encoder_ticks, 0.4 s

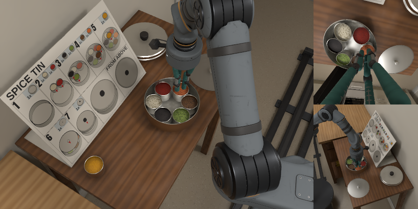R joints -15 61 43 99 -11 44 70, 488 -242 71, 0 0 -100, 79 -61 0, 12. Torso joints 806. Camera 240 318 914, 27 -46 -85, -86 -52 0
1878,2737,2541,3170,1920,2549,2848,12,806

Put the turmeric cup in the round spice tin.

1772,2730,2487,3229,1920,2544,2963,12,806
